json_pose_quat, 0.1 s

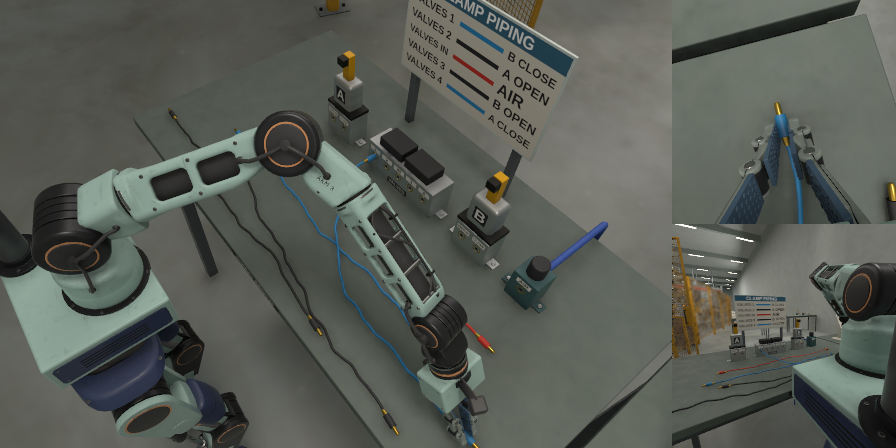R 419 -544 24, 2 -43 -90, -100 -5 0, 12. Base. Camera 79 -606 1008, 35 47 -81, 80 -59 0
{"arm": {"position": [0.419, -0.544, 0.024], "rotation": [0.152, 0.706, -0.673, 0.160], "gripper": 0.012}, "base": [0.000, 0.000, 0.000]}

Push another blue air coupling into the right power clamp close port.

{"arm": {"position": [0.419, -0.544, 0.041], "rotation": [0.152, 0.709, -0.670, 0.161], "gripper": 0.000}}
